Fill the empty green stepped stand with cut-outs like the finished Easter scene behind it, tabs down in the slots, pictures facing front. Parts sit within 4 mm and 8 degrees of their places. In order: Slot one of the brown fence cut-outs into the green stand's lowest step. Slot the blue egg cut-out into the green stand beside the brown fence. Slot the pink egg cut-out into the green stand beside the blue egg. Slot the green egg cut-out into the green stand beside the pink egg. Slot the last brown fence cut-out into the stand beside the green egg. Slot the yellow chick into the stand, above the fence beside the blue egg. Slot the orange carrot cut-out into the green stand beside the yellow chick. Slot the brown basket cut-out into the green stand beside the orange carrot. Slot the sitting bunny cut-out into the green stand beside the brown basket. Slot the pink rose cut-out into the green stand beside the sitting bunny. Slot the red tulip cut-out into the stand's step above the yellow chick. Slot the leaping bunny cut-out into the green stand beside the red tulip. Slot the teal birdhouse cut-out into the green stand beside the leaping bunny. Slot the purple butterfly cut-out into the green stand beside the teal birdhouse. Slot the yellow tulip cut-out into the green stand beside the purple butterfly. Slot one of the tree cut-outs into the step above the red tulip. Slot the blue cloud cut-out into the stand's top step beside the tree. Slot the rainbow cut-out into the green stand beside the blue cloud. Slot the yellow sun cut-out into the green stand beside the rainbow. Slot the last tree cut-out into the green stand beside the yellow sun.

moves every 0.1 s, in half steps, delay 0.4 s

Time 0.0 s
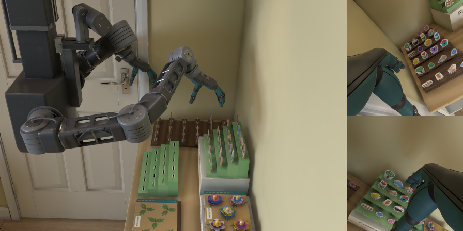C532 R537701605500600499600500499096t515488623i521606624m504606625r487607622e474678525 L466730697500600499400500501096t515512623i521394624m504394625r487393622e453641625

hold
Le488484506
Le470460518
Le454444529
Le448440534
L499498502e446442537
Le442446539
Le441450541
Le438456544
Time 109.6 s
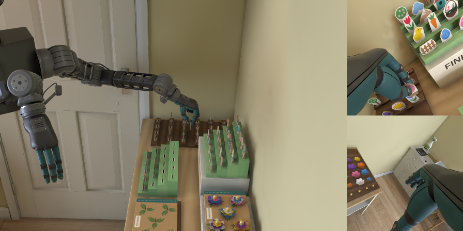C532 R424671465500600499549500413096t515488623i521606624m504606625r487607622e323648481 L523747637514599499401514504000t515461624i523448626m506447625r490458556e410709675

L456490394
L456490396e528520474
L454490395e535520471
L454490395500498500500e541522464
L454492393e546524457
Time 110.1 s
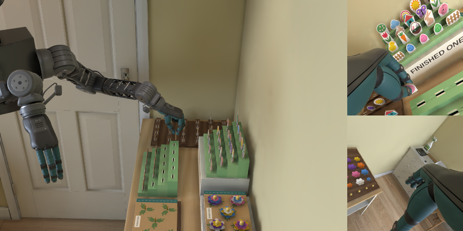C532 R424671465500600499549500413096t515488623i521606624m504606625r487607622e323648481 L507744612514599500401514503000t515461624i523448626m506447625r490458556e406716671

L454496395e550524452
L453508397e546524449
L456524402e539526445
L465548418e521524453
L473566439e502522464
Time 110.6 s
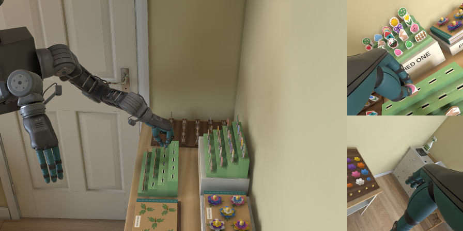C532 R424671465500600499549500413096t515488623i521606624m504606625r487607622e323647481 L495742585514599500401514502000t515461624i523448626m506447625r490458556e415721662

L481576465e490516481
L490572481e485510493
L497554493
L500534498
L500516500
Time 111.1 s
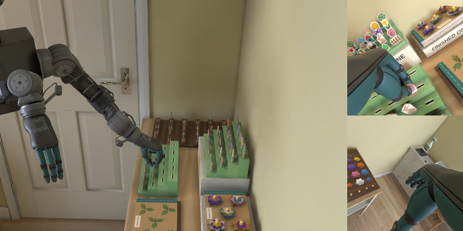C532 R424671465500600499549500413096t515488623i521606624m504606625r487607622e323648481 L486753565514599500401514502000t515461624i523448626m506447625r490458556e422728650

hold
hold
hold
hold
hold
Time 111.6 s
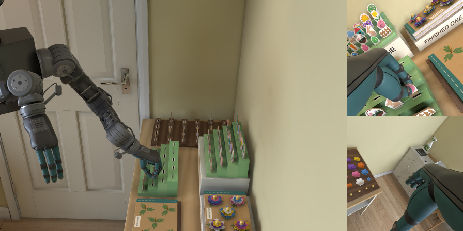C532 R424671465500600499549500413096t515488623i521606624m504606625r487607622e323648481 L485763563514599499401514502000t515461624i523448626m506447625r490458556e420729649

L502502498
L502504498
L502506498
L500510500
L500512500
L500512500
L500512500
L500512500
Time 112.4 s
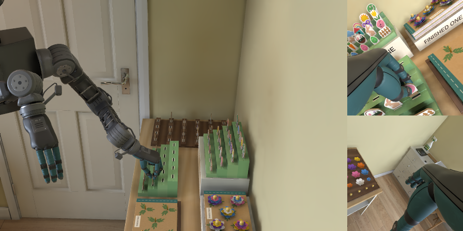C532 R424671465500600499549500413096t515488623i521606624m504606625r487607622e323648481 L486764563514599499401514502000t515461624i523448626m506447625r490458556e420729649

L500512500
L500508500
hold
hold
Lt501490497m500504498r500499500
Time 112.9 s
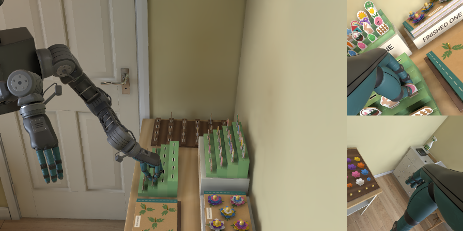C532 R424671465500600499549500413096t515488623i521606624m504606625r487607622e323648481 L486767563514599499401514502000t515461624i523448626m506447625r490458556e419730649

Lt500495499i500503499m500502499
Lt500501500i500499500m500499500r500501500
Lt500502500i500497500m500498500r500501500
Lt500503500m500497500
hold
Lt500501500i500497500m500497500r500500501
L498500500t500499500i500497500r500501505
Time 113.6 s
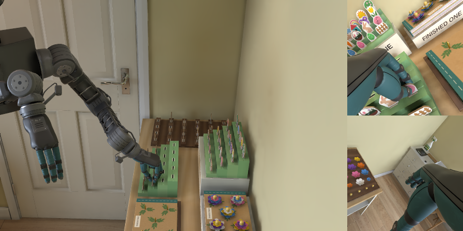C532 R424671465500600499549500413096t515488623i521606624m504606625r487607622e323648481 L486767563514599499401514502000t515462624i524447626m506447625r490457556e419730649

L498498500
L498496500r500501506
L498490500t500501500i500499500m501499500r500501505
L498478500t500505500i500496500m501496500r500501504
L500464502r500500503
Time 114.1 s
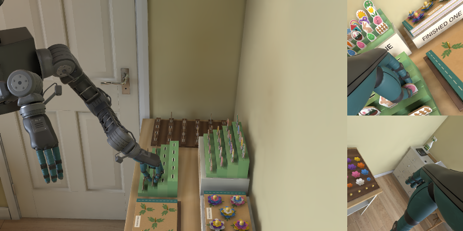C532 R424671465500600499549500413096t515488623i521606624m504606625r487607622e323648481 L486767563514599499401514502006t515464624i524443626m506443625r490458558e419730649

L503454513e510490512
L509452533e506482526
L519460560e494474546
L526472586e476466562
L530486603e462460571
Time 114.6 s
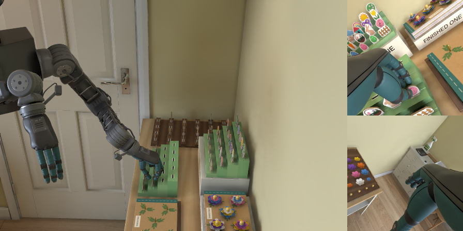C532 R424671465500600499549500413096t515488623i521606624m504606625r487607622e323648481 L485763563514599499401514502013t515467624i524439626m507439625r490460565e419730649

L531496609e454458570
L533500610e449458562
L533502610e449458554
L533504610500502500500e452456549
L533506610e446474531
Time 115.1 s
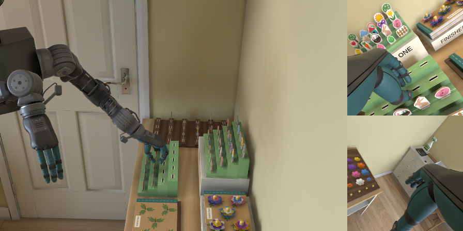C532 R424671465500600499549500413096t515488623i521606624m504606625r487607622e323648481 L490754580513599499401513502015t515468624i524438626m507438625r490460566e416722661

L533504610e444492514
L531506609e444512496
L531506609e453518490
L531504607500502500500e466518486
L533504608e480504496
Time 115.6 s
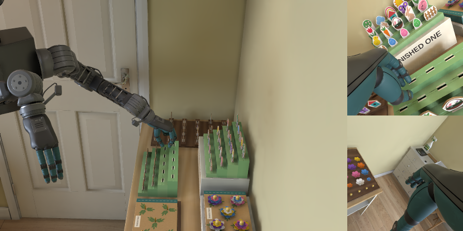C532 R424671465500600500549500413096t515488623i521606624m504606625r487607622e323648481 L499755608513599499401513503015t515468624i524438626m507438625r490460566e403712674

L533504610e492500498
L533506610e500496502
L531506607e508492508
L532506605502502498500e516498502
L531508607e521496505
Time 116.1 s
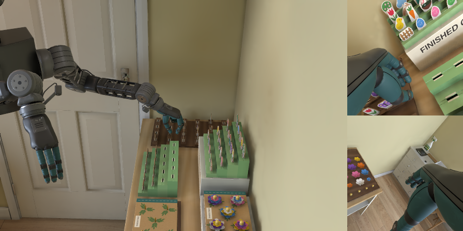C532 R424671465500600499549500413096t515488623i521606624m504606625r487607622e323648481 L507756636513599499401513504015t515468624i524438626m507438625r490460566e393715673

L528514594
L525518581
L516522557
L510522531
L504516511
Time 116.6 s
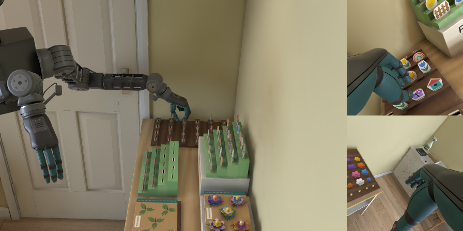C532 R424671465500600499549500413096t515488623i521606624m504606625r487607622e323648481 L516758664513599500401513505015t515468624i524438626m507438625r490460566e395714674

L502506502
hold
hold
L500512500
L500526500
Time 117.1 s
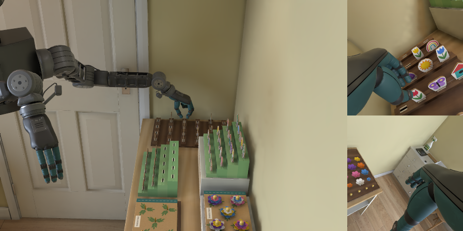C532 R424671465500600499549500413096t515488623i521606624m504606625r487607622e323648481 L520763677513599500401513505015t515468624i524438626m507438625r490460566e399712676

L500536500
L500536500t500495500i500506500m500505500
L500530500
L500520500t500495500i500506500m500505500
Lt500496500i500506500m500506500
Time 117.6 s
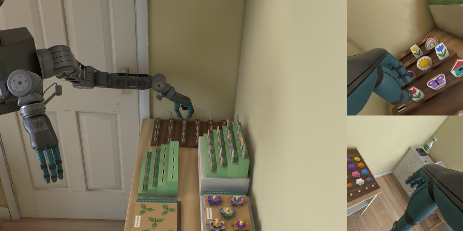C532 R424671465500600499549500413096t515488623i521606624m504606625r487607622e323648481 L520766677513599500401513505015t515468624i524438626m507438625r490460566e400712675

L500504500t500496500i500506500m500505500
Lt500496500m500505500
Lt500498499m499501499
Lt501494498i499504498m499503498r500500499
Lt501489496i498505497m499504497r500500497
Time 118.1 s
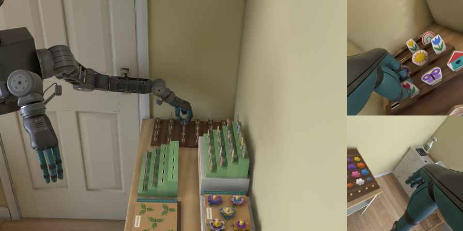C532 R424671465500600499549500413096t515488623i521606624m504606625r487607622e323648481 L520772677513599500401513505002t515463624i524446626m507445626r490460566e400714673

Lt502488495i498505497m500505497
Lt502488496i498506498m500505498r500500497
L500494500r500500497
L500486500t501489497
L500470498r500500497
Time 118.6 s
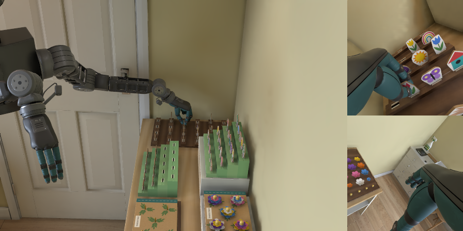C532 R424671465500600499549500413096t515488623i521606624m504606625r487607622e323648481 L520772677513599500401513505000t515462624i524448626m506447625r490460564e400714673

L499450496
L495434485r500499497
L487426468e482500500
L478432444e477518485
L470444424498500502500r500499498e474524480
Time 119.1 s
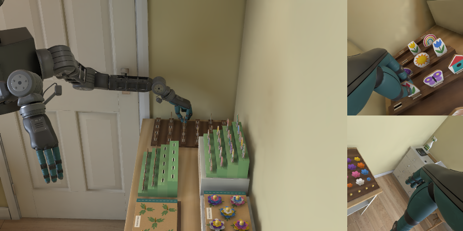C532 R424671465500600499549500413096t515488623i521606624m504606625r487607622e323648481 L520768676513599500401513505000t515461624i523448626m507447625r490460560e400714674

L467460411498498502500e475520482
L464474402
L461486397500498500500
L461490397500498500500e481516485
L463492400e487514487
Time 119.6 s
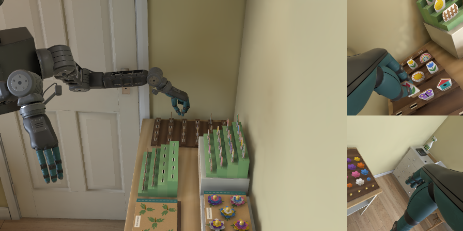C532 R424671465500600499549500413096t515488623i521606624m504606625r487607622e323648481 L514751664513599500401513505000t515461624i523448626m507447625r490458557e395715673

L463494401500498502500e492518482
L463500400e494526472
L465510402e493528468
L469522419e495520478
L478534442e497502497
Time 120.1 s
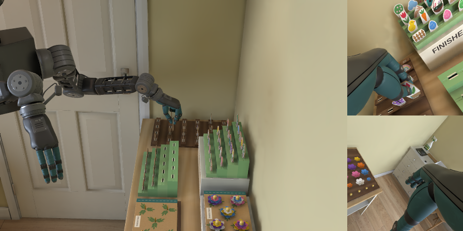C532 R424671465500600499549500413096t515488623i521606624m504606625r487607622e323648481 L505748638513599500401513503000t515461624i523448626m507447625r490458556e389719669

L489538469e499490512
L496532489e502486517
L498522498e501490513
Le500494508
hold
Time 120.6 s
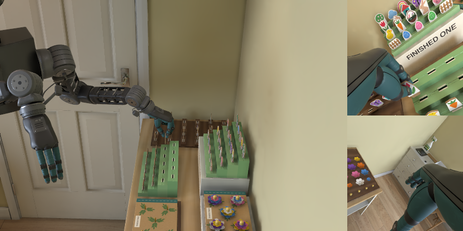C532 R424671465500600499549500413096t515488623i521606624m504606625r487607622e323648481 L497752618513599500401513502000t515461624i523448626m507447625r490458556e388724663

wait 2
L502500500500498500500
L502502500500494500500
L502504500
L502506500e505494507
L502508502e507486516
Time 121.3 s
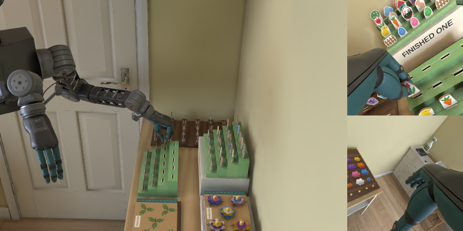C532 R424671465500600499549500413096t515488623i521606624m504606625r487607622e323648481 L496756617513599500401513502000t515461624i523448626m507447625r490458556e388722666

L502510502e506484518
L500512500e503488513
L500512500e501494506
L500512500e498500500
L500510500e498502498
